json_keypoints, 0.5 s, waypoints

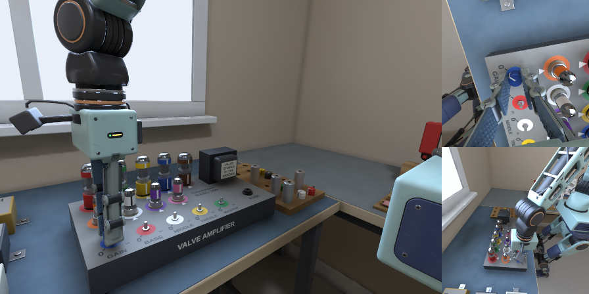R 399 321 85, 0 1 -100, 99 10 0, 21. Base. Camera 51 382 297, 76 -60 -24, -61 -79 5
{"arm": {"points": [399.9, 320.0, 204.6, 379.1, 319.1, 84.7, 419.6, 323.3, 84.5]}, "base": [0.0, 0.0, 0.000]}

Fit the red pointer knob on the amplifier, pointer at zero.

{"arm": {"points": [400.9, 320.1, 218.2, 373.8, 318.4, 98.3, 426.5, 323.8, 98.0]}, "base": [0.1, -0.1, 0.000]}
